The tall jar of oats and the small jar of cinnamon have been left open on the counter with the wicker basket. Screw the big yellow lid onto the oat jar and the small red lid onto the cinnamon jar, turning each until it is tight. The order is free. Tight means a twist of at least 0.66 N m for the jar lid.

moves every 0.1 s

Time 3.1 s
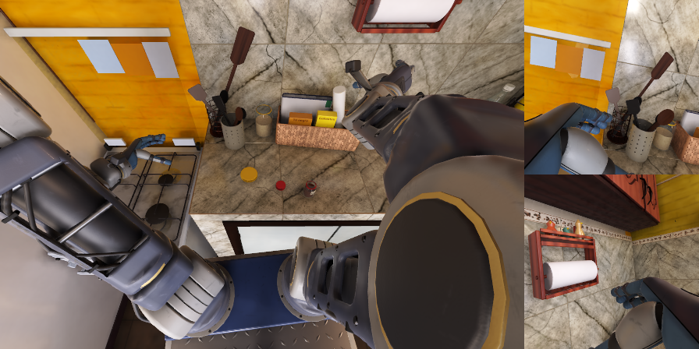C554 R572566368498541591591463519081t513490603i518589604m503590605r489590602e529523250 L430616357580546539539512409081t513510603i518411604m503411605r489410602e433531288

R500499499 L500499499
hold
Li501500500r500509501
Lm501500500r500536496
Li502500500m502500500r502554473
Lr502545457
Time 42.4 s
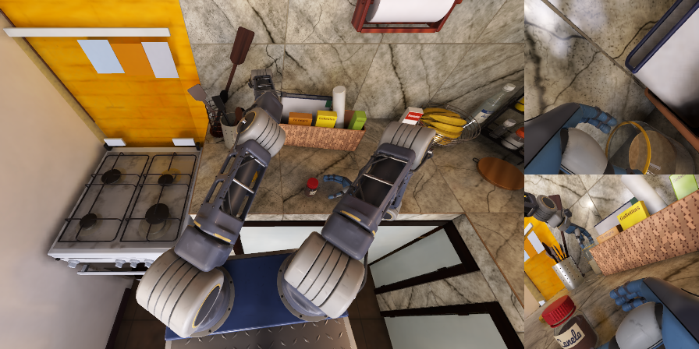C554 R570674359402519498498500600081t513491603i518589603m503589604r490588602e590593337 L506647450500600500501500400060t513495605i520423606m505422605r491466554e502589343

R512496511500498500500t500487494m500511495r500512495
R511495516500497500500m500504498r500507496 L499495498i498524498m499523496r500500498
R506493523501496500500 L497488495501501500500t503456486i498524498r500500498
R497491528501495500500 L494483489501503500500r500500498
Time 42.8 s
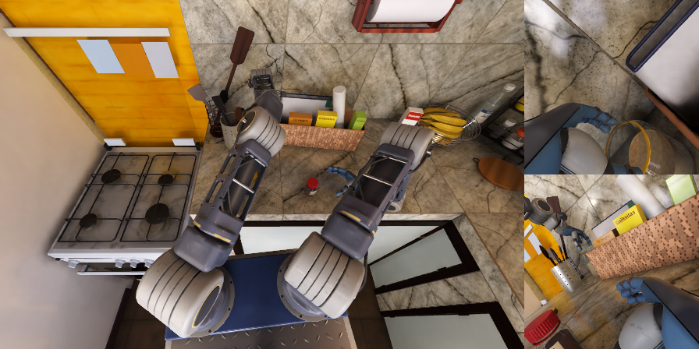C554 R574673367402518493493500600081t513479597i518600598m503600599r490600596e590593338 L506646449500600500501500400058t513494605i519423606m505422605r491466551e502588342

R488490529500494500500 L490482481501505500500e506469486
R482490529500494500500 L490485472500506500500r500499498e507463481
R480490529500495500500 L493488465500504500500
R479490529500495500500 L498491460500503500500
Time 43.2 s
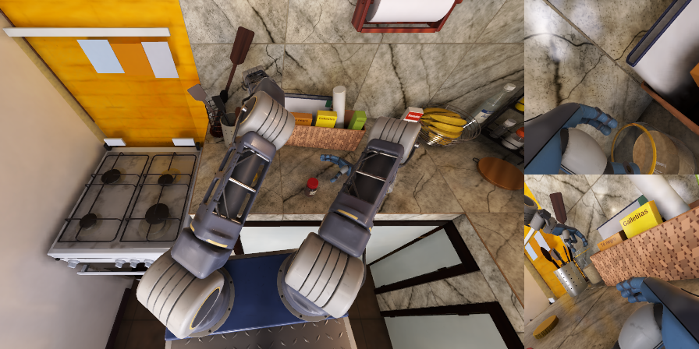C554 R569669378403518486485500599081t513478597i518600598m503601599r490601595e584592342 L503641440500600501494501400050t512489605i519426606m505426605r491466550e505571334

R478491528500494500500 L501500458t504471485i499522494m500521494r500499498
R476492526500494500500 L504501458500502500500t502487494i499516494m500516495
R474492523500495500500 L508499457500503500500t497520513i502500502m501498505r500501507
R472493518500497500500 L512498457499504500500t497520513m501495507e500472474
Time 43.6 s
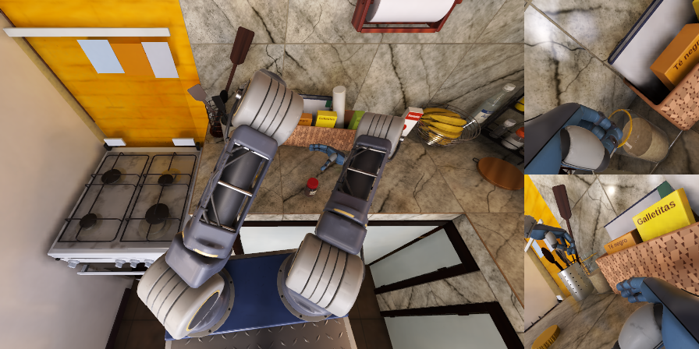C554 R558665391405518476476500597081t513478597i518600598m503601599r490601595e576592347 L504640421500600501490501401000t516451594i519447604m505455600r491465549e505556322

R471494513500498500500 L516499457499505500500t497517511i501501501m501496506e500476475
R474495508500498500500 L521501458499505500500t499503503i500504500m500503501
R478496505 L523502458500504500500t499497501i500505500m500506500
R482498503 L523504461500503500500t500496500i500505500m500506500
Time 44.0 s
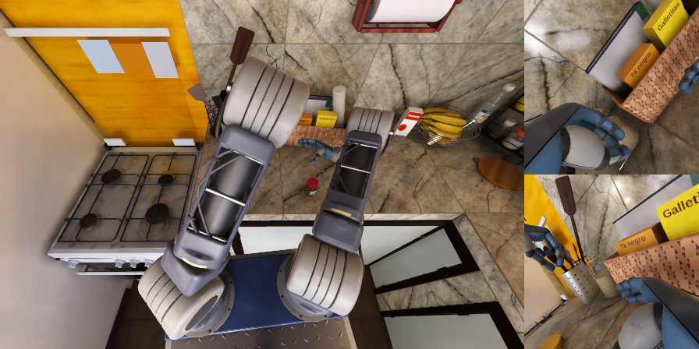C554 R548664395405518473473500596081t513478597i518600598m503601599r490601595e570590350 L512641405500600500484500401004t513466605i520449605m505451605r491466555e504545312

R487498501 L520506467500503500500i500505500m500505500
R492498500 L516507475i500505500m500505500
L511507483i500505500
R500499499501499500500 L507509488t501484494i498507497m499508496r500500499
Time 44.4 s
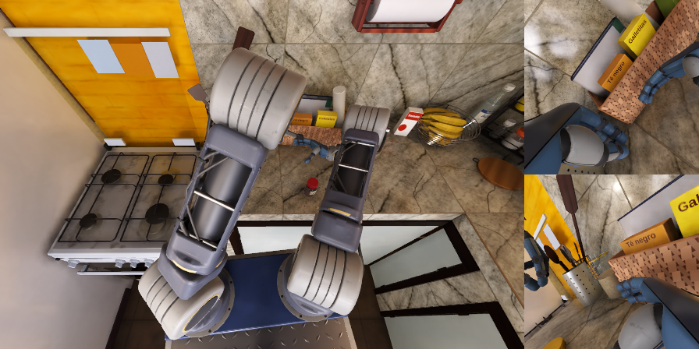C554 R543663396405518474473500596081t513478597i518600598m503601599r490601595e568589350 L520644391500600501480501402000t513465605i520455606m506457606r491466556e502541308

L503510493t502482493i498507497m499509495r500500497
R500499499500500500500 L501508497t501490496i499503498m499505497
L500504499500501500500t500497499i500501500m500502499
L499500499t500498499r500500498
